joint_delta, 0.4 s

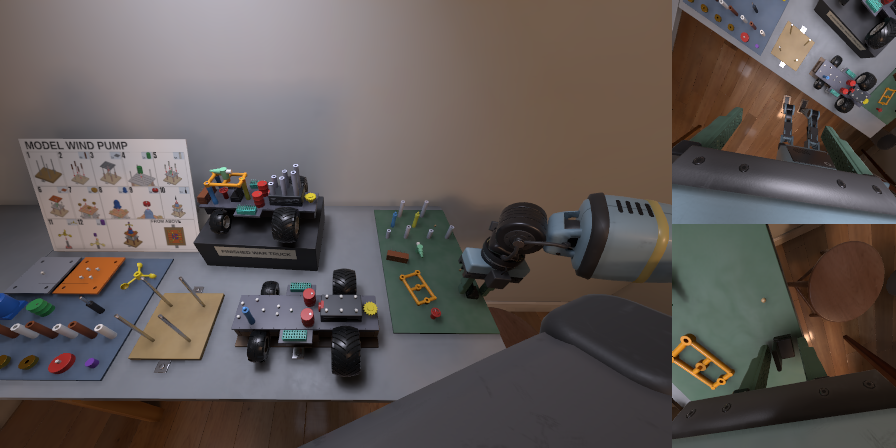R joints 100 87 -97 122 -103 71 -116, 352 -434 26, 0 0 -100, -46 -89 0, 38. L joints 157 46 -84 105 -50 114 -110, 367 225 464, 0 0 -100, 0 -100 0, 110. Torso joints 408. Base. Head -20 45. Camera 189 -28 536, 66 -24 -71, -34 -94 0

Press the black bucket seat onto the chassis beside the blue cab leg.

R495500498497496493500500
